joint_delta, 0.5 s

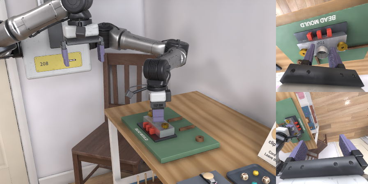R joints 100 2 -72 59 -90 111 -121, 592 24 324, 0 0 -100, 0 -100 0, 94. L joints 76 46 -77 93 80 -93 -66, 567 273 79, 0 0 -100, -93 36 0, 42. Torso joints 325. Camera 1488 -138 527, -89 33 -33, 36 93 -5

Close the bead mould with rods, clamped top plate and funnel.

R500500500499500500500500 L510501507502510487500540
